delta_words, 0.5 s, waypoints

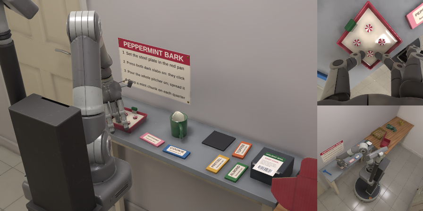R -228 1001 1608, 17 98 2, 13 0 -99, 26, tips 0 -26 176, 30 106 171, 0 24 178, -30 103 173. Camera 1049, -2 51 86, 100 5 0

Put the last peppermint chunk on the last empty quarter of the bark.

R left 3 up 51 near 10 ccw 2 open 26t500484500i500518486m500516500r500522484
